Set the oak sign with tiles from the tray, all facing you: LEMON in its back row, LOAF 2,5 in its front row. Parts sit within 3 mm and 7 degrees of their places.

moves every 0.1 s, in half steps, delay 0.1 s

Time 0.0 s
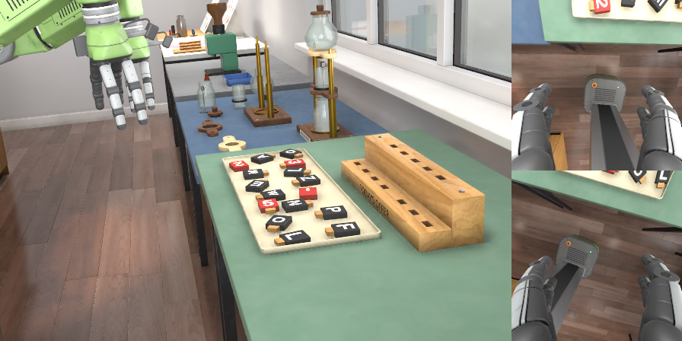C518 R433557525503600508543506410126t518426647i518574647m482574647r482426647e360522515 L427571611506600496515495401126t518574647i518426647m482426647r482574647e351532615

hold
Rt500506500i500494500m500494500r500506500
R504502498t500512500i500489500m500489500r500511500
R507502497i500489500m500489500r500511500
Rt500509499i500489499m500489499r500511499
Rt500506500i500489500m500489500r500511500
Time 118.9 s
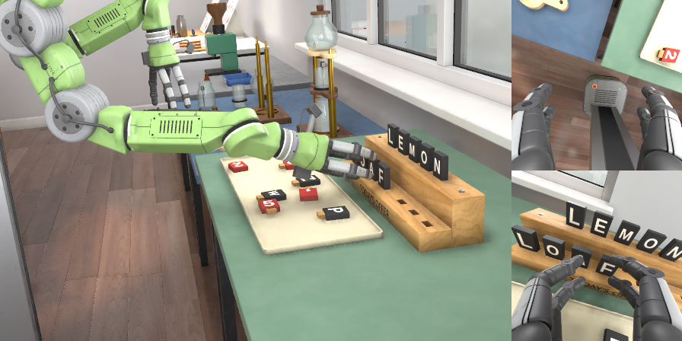C518 R539598550587542527544462419035t518475647i518526647m482525646r482475647e408561543 L437581653507600498545495411126t518574647i518426647m482426647r482574647e362539632

R463492543443440490500t500506498i500491497m500491497r500508497
R462492545445438486500t500504500i500497500m500496500r500504500
R461494546447436483500i500496500r500504500
R463496547451436481500t500503500i500498501m500498501r500502501
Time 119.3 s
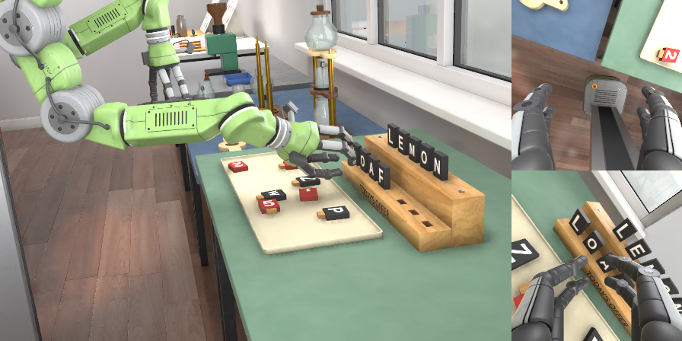C518 R531597558577550541564434461022t518481646i518518645m482518645r482482645e407561544 L437581653507600498545495411126t518574647i518426647m482426647r482574647e362539632

R463494547454436475500i500497499m500497499r500503499
R461494546457434475500t500507498i500490497m500490497r500510497
R461496546459434471500t500501500i500499500m500499500r500501500
R461496546461432468500t500504499i500494498m500494498r500506498
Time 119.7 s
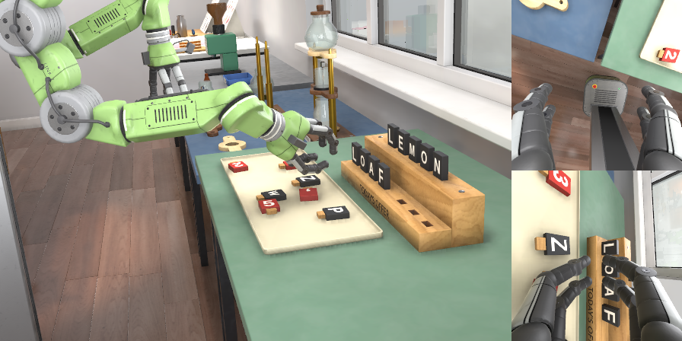C518 R523596569562556555556419519014t518485646i518515645m482515645r482486645e407561544 L437581653507600498545495411126t518574647i518426647m482426647r482574647e362539632

R458496547464432467500t500497501i500503502m500504502r500496502
R458494547465432466500
R458494547469432463500i500504502
R458494547471432463500
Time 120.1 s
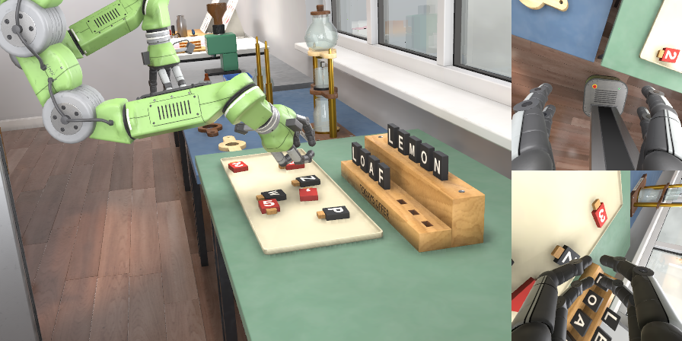C518 R513596579545560566514422561012t518485646i518513646m482514646r482487646e408561543 L437581653507600498545495411126t518574647i518426647m482426647r482574647e362539632

R458496544471432463500r500499500
R457496546473430461500
R455496545475430461500
R453494544477430462500
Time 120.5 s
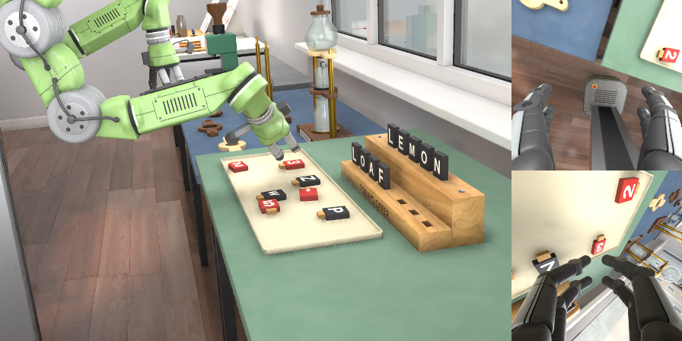C518 R504595590527565571458442569015t518484646i518515647m482515647r482485647e410561544 L437581653507600498545495411126t518574647i518426647m482426647r482574647e362539632

R453496544479428463500
R455496545480426464500
R452498545481426467500
R452500545483424468500
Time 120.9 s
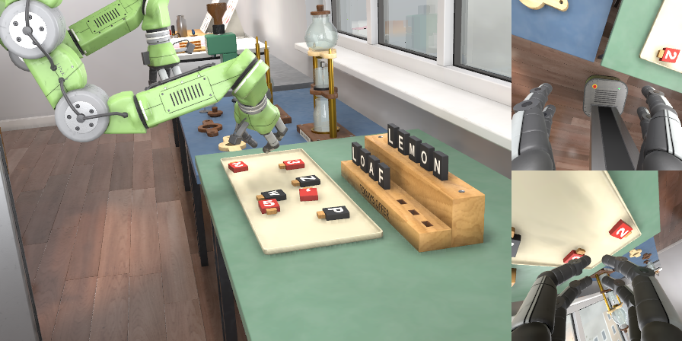C518 R493595599508572569413471541015t518484646i518515647m482515647r482485646e413561544 L437580653507600498545495411126t518574647i518426647m482426647r482574647e362539632

R451504547486422470500
R452506545488424474500
R463508536493438481500
R475508524496456488500
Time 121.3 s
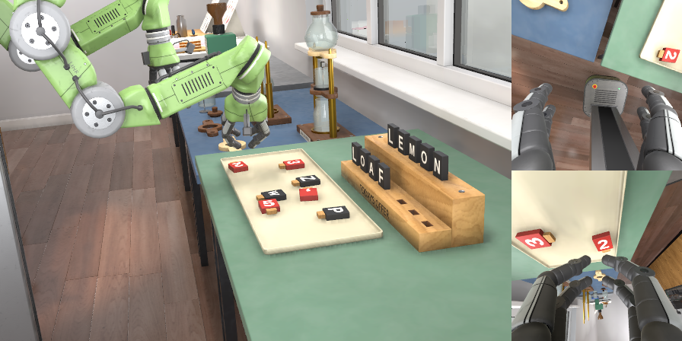C518 R481596610486580558402497481015t518484646i518515647m482515647r482485646e420560548 L437581653507600498545495411126t518574647i518426647m482426647r482574647e362539632

R485504512497476493500
R495500504
hold
hold
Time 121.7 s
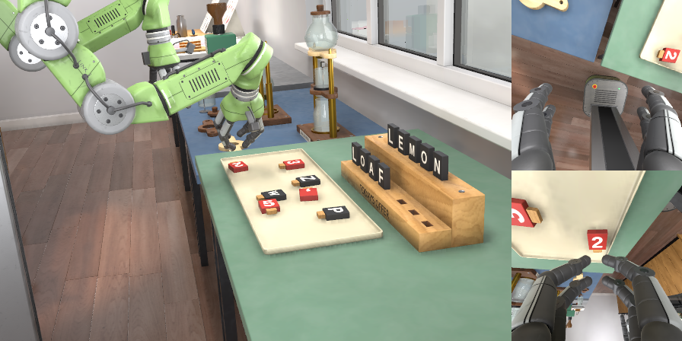C518 R479597613481582554406500466015t518484646i518515647m482515647r482485646e421560549 L437581653507600498545495411126t518574647i518426647m482426647r482574647e362539632

R495504504
R492514509502500501500
R494528506
R497536501
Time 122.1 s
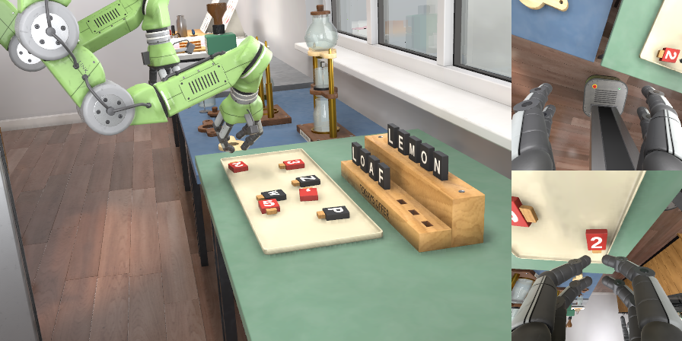C518 R478601614480582554406500466015t518484646i518515647m482515647r482485646e421560549 L437581653507600498545495411126t518574647i518426647m482426647r482574647e362539632

R498532499
R498524499
R498516499
R498512499
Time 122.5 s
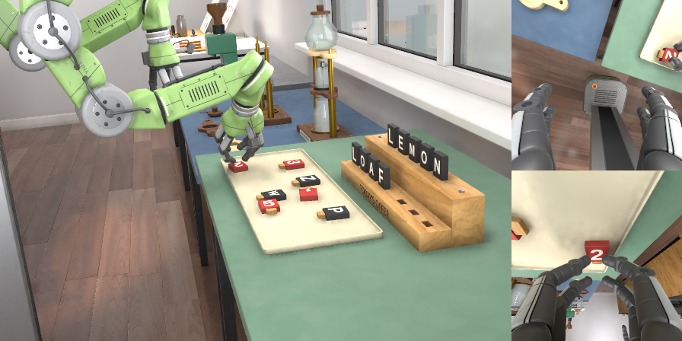C518 R478606614480582554406500466015t518484646i518515647m482515647r482485646e420561549 L437581653507600498545495411126t518574647i518426647m482426647r482574647e362539632

R503506502
R506504502
R511504502
R511504502
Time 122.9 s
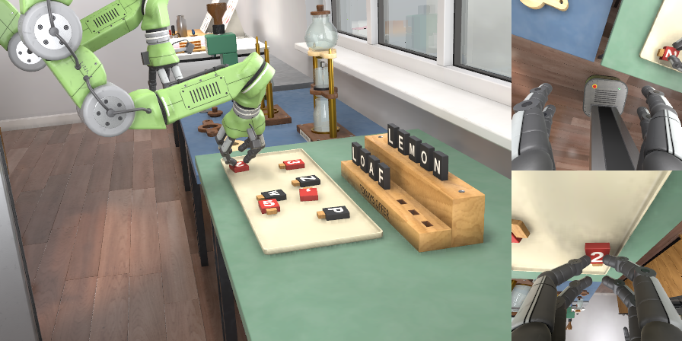C518 R479607615480582554406500466016t518484646i518516646m482515647r482485646e422561550 L437580653507600498545495411126t518574647i518426647m482426647r482574647e362539632

R506504502i500499501
R501502498
R498494499
R499484497t500497500i500502500m500503500r500496500
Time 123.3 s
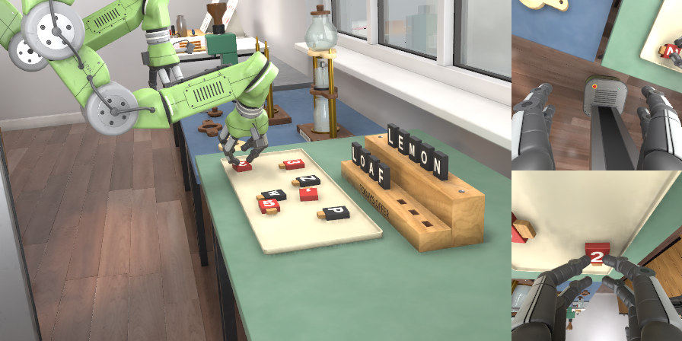C518 R480607615480582554406500466016t518484646i518516647m482515647r482485646e422561550 L437581653507600498545495411126t518574647i518426647m482426647r482574647e362539632

R503474492t500491500i500509500m500509500r500491500
R502472485t500488500i500512500m500512500r500488500
R502482489i500510500
R500492496
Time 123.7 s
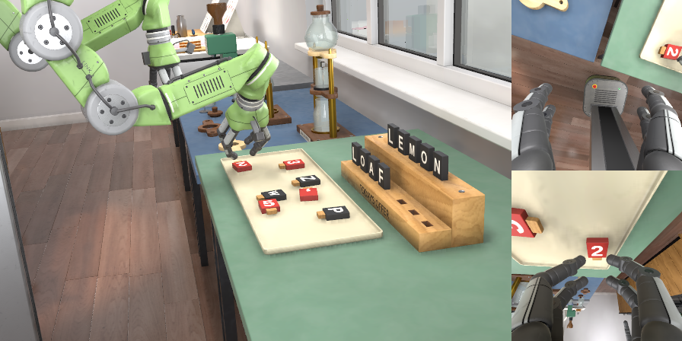C518 R481602613481582554406500466036t518473646i518526647m482525647r482475647e423560550 L437580653507600498545495411126t518574647i518426647m482426647r482574647e362539632

R498498499
hold
hold
R497506498500504500500
R497516498500506500500
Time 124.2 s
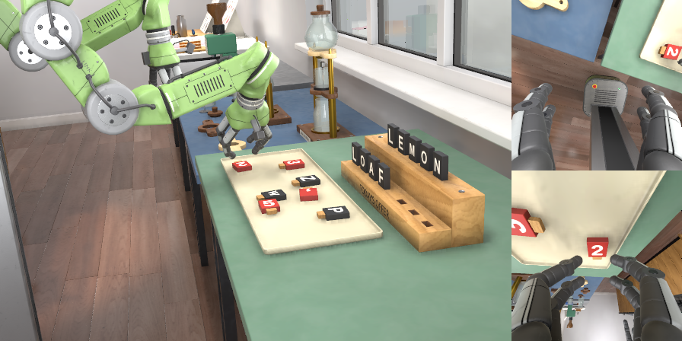C518 R481602613481582554406500467040t518472646i518528647m482528647r482472647e422560549 L437581653507600498545495411126t518574647i518426647m482426647r482574647e362539632

R497524498
R497526498
R498522499
R498518499
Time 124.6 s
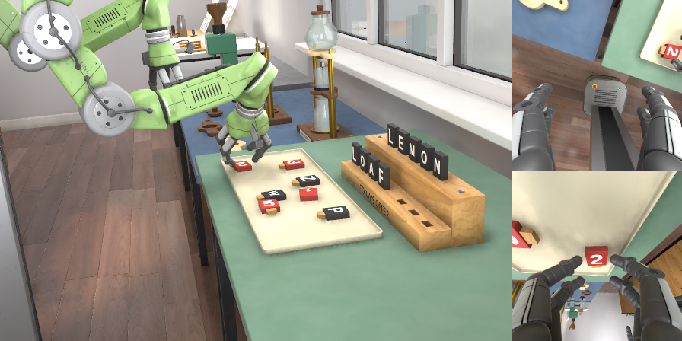C518 R481608612482582555405500469040t518472646i518528647m482528647r482472647e421561549 L437581653507600498545495411126t518574647i518426647m482426647r482574647e362539632

R498514499
R498510499
hold
hold
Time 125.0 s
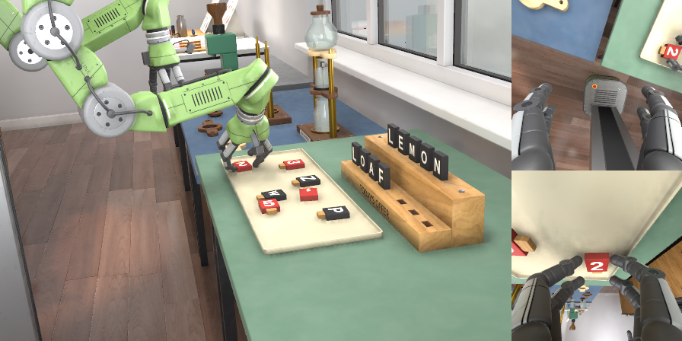C518 R481610613482582555405500469040t518472646i518528647m482528647r482472647e421561549 L437581653507600498545495411126t518574647i518426647m482426647r482574647e362539632

Rt500502500i500497500m500497500r500503500
Rt500508500i500492500m500495500r500508500
Rt500510500i500490500m500495500r500507500
Rt500504500i500495500m500495500
Rt500498500i500500499m500495500r500505500
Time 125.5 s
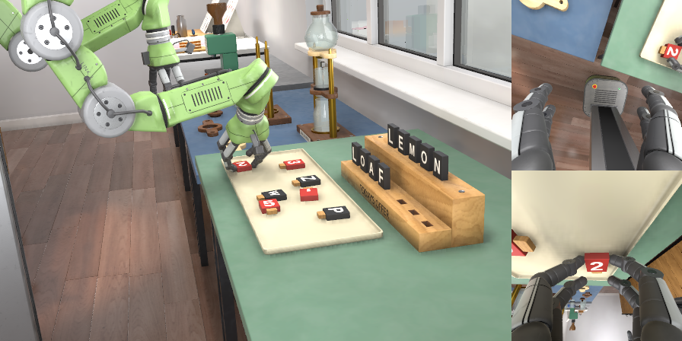C518 R481610612482582555405500469033t518477647i518525647m482524647r482478647e421561549 L437581653507600498545495411126t518574647i518426647m482426647r482574647e362539632

Rt500501499i500497499m500497500r500501500
Rt500508498i500491498m500493498r500507498
Rt500514496i500484496m500488495r500512495
R498500499t500516495i500478493m500484493r500517493
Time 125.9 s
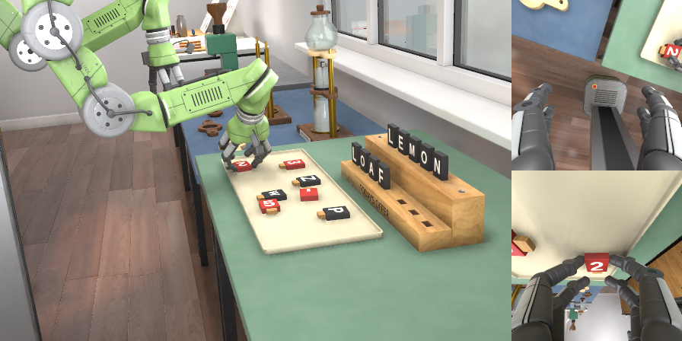C518 R481610612482582555405500469033t518477647i518526647m482519647r482482646e421561549 L437581653507600498545495411126t518574647i518426647m482426647r482574647e362539632

R498492499t500514495m500488495r500512495
R498482499i500477493
R498462499t500510497i500484495m500502501r500498501
R498448499t500507498i500489497m500506503r500494503
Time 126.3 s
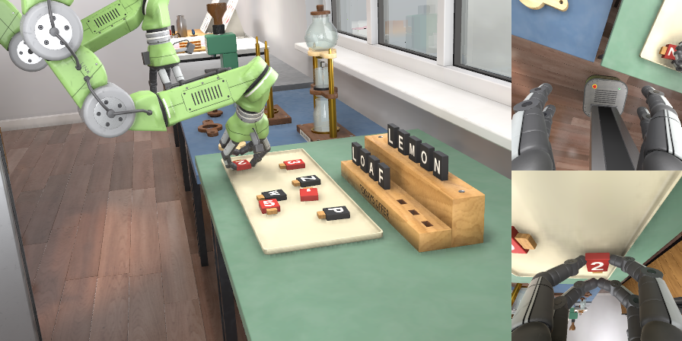C518 R481607612482582555405500469031t518478647i518525647m482507641r482494641e421561549 L437581653507600498545495411126t518574647i518426647m482426647r482574647e362539632

R497464501i500487497
R497488501i500489497
hold
hold
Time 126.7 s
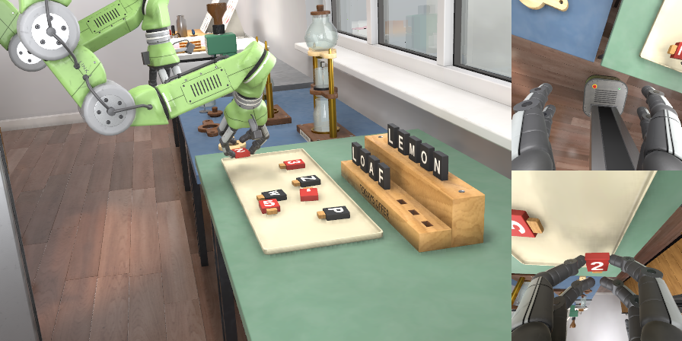C518 R481601612482582555405500469031t518478647i518525647m482512644r482489644e421560549 L437580653507600498545495411126t518574647i518426647m482426647r482574647e362539632

R505494489500518507500
R512488477502540515500
R523484465505560522500
R529484454508572529500t500508498i500487497m500499500r500501500
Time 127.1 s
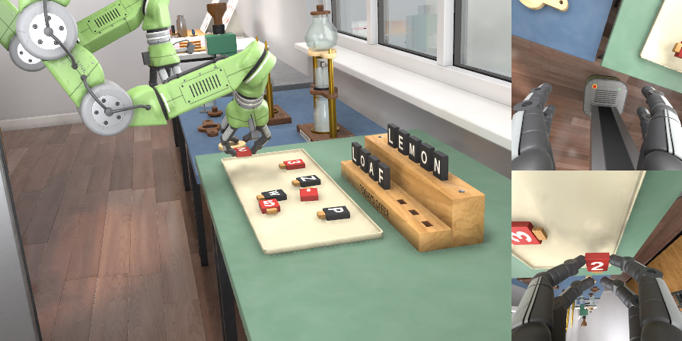C518 R483600610486581557402495483031t518478647i518525647m482513644r482489644e420560548 L437581653507600498545495411126t518574647i518426647m482426647r482574647e362539632

R533484448512576534500
R535486444515576536500t500510497i500485496m500498499r500502499
R538486444517574537500t500511496i500484495m500496498r500504498
R538486444519572541500t500513496i500482495m500495498r500505498
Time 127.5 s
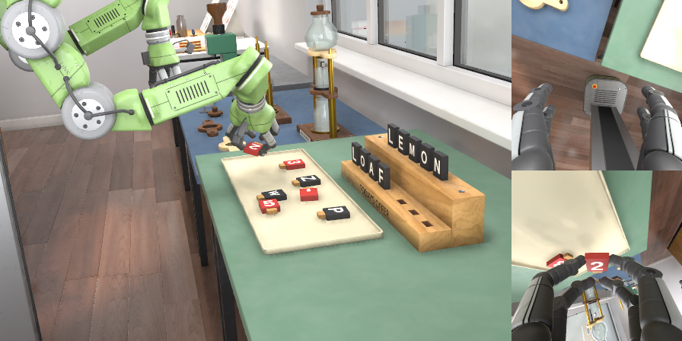C518 R492596598504572569416466542031t518478647i518525647m482512644r482490644e413560544 L437581653507600498545495411126t518574647i518426647m482426647r482574647e362539632

R538488444521572542500t500514495i500480493m500494497r500506497
R538488444521570542500t500515495i500478493m500494498r500506498
R539488442523568543500
R539488442524566544500
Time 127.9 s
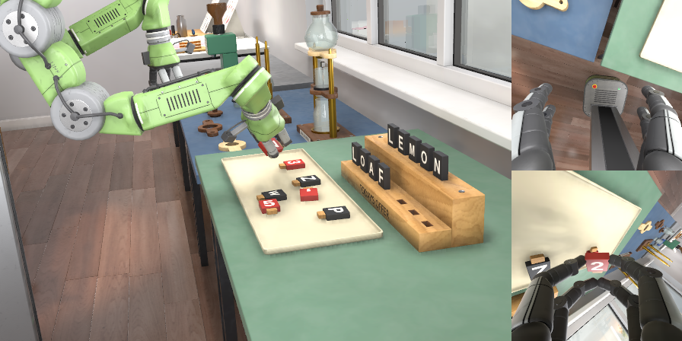C518 R500594587519566573456439566031t518478647i518525647m482507642r482494642e411560543 L437581653507600498545495411126t518574647i518426647m482426647r482574647e362539632

R540488440526566545500i500479493
R539490442528566546500
R541488443528564546500
R540488440527564543500
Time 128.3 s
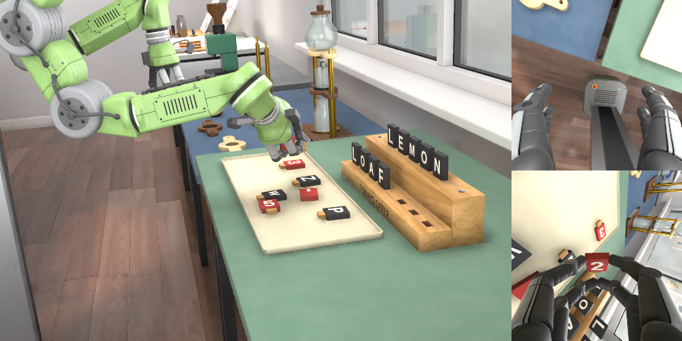C518 R510591574534560572514421559031t518478647i518524647m482507642r482494642e413559543 L437580653507600498545495411126t518574647i518426647m482426647r482574647e362539632

R541488439527564543500
R540490440529566544500
R542490441529566540500
R543492440530566538500
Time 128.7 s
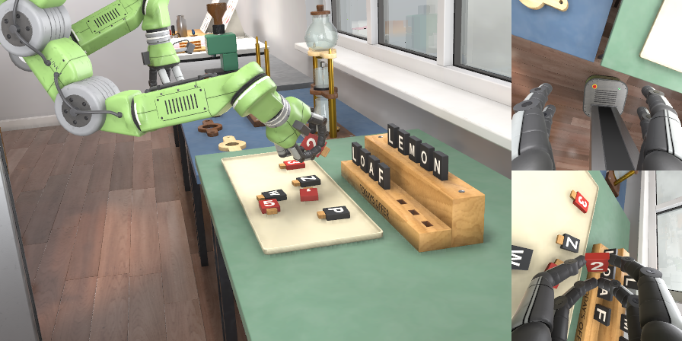C518 R521589559549559564567427516031t518478647i518524647m482507642r482494642e417557541 L437580653507600498545495411126t518574647i518426647m482426647r482574647e362539632

R543490440531568537500
R543492440530568535500
R543492440530568531500
R545494441532570528500
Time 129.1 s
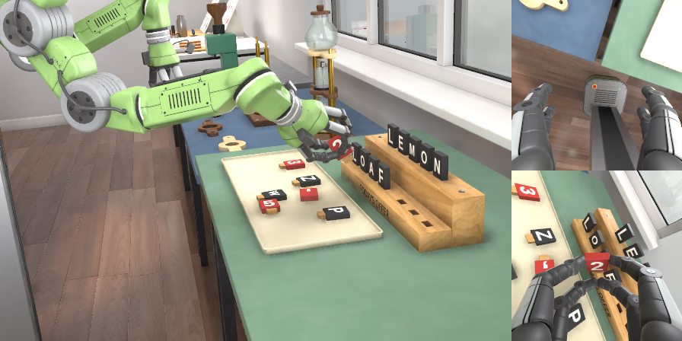C518 R530587547560561552580447470031t518478647i518524647m482507642r482494642e420555539 L437580653507600498545495411126t518574647i518426647m482426647r482574647e362539632

R546496439533572523500
R546498439533572519500
R546502442536572514500
R544506445535572508500
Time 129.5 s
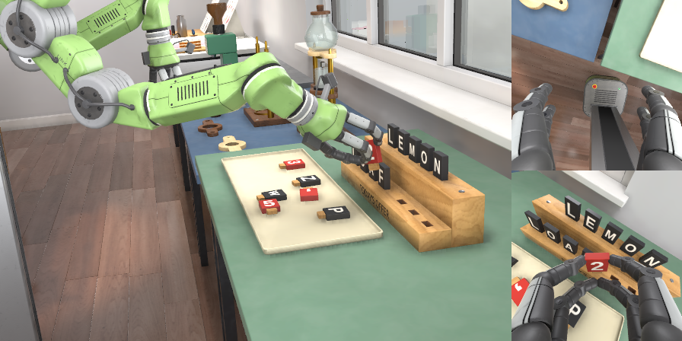C518 R541587533571562532557475422031t518478647i518524647m482507642r482494642e424553538 L437580653507600498545495411126t518574647i518426647m482426647r482574647e362539632

R535508460528558504500
R522510476520538498500
R509506489511520498500
R499500497
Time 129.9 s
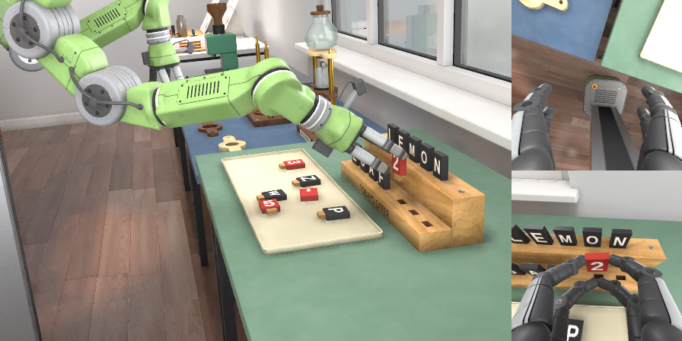C518 R549589523579560514520498402031t518478647i518524647m482507642r482494642e427553537 L437581653507600498545495411126t518574647i518426647m482426647r482574647e362539632

Rt500511496i500485495m500502500r500498500
Rt500508498i500489498m500506502r500494502
hold
hold
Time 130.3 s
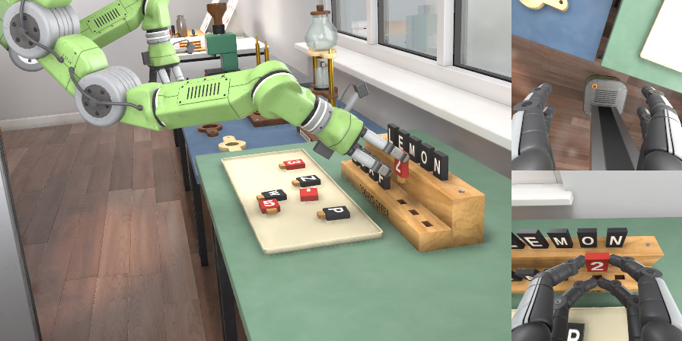C518 R550589522579560513517499401031t518478647i518525647m482509643r482493642e426553538 L437581653507600498545495411126t518574647i518426647m482426647r482574647e362539632

R499510502498502499500i500488497
R499522502497502498500
R498532503
R497536501
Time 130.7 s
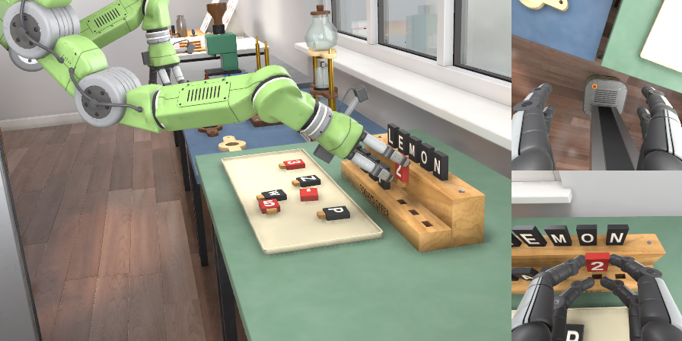C518 R550592522580559511516498401032t518478647i518525648m482513644r482489644e426554538 L437581653507600498545495411126t518574647i518426647m482426647r482574647e362539632

R497530501
R497520501
R497512501
R497510501
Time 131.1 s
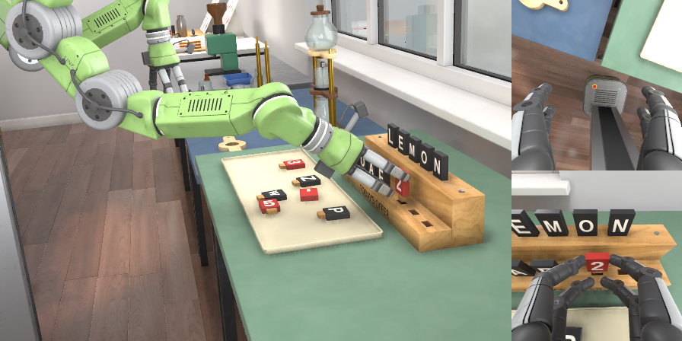C518 R550599523580559511516498401032t518478647i518525648m482513644r482489644e426555538 L437581653507600498545495411126t518574647i518426647m482426647r482574647e362539632

hold
hold
hold
hold
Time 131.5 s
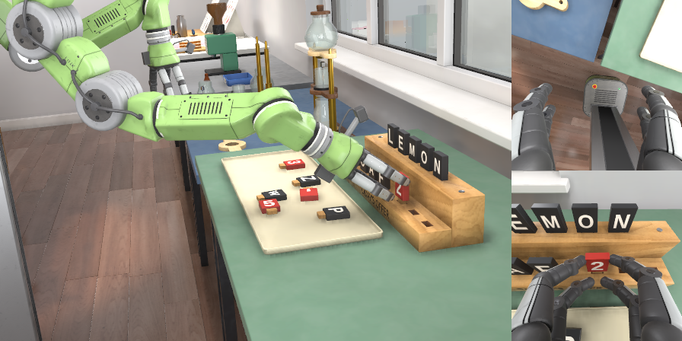C518 R550600523580559511516498401032t518478647i518525648m482513644r482489644e426555538 L437581653507600498545495411126t518574647i518426647m482426647r482574647e362539632

hold
hold
R497496501
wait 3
R498506499
R498510499t500505498i500491497
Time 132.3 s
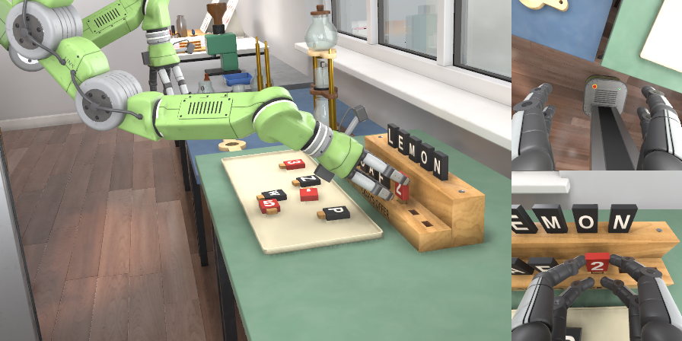C518 R550600523580559511516498401032t518478647i518525648m482513644r482489644e426555538 L437581653507600498545495411126t518574647i518426647m482426647r482574647e362539632

R498506499t500502499i500497499
Rt500499500i500501500
Rt500499500i500502500m500502500r500498500
Rt500498500i500502500m500503500r500497500
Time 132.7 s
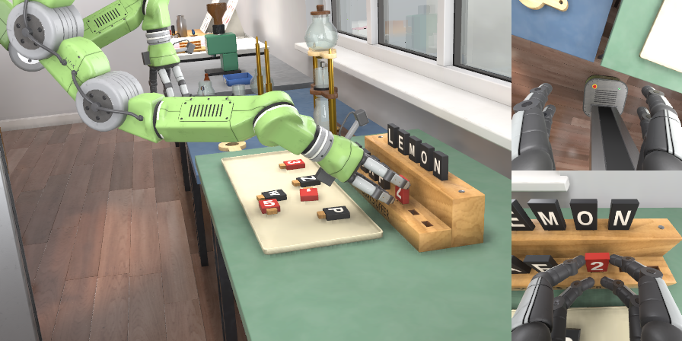C518 R550601522580559511516498401033t518477647i518526647m482513644r482489644e426555538 L437581653507600498545495411126t518574647i518426647m482426647r482574647e362539632

Rt500498500i500502500m500504500r500496500
Rt500496500i500504500m500508501r500492501
Rt500498500i500501500m500509502r500490502
Ri500499500m500508502r500490502
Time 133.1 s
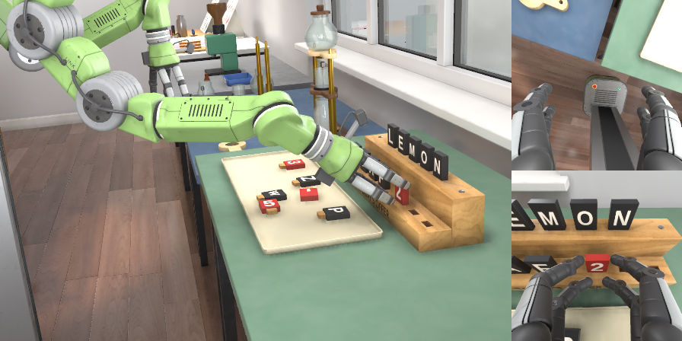C518 R550601522580559511516498401039t518474647i518529647m482517644r482484644e426555538 L437581653507600498545495411126t518574647i518426647m482426647r482574647e362539632

Ri500497499m500506501
R497498501r500496501
R493488500
R486480500498498499500
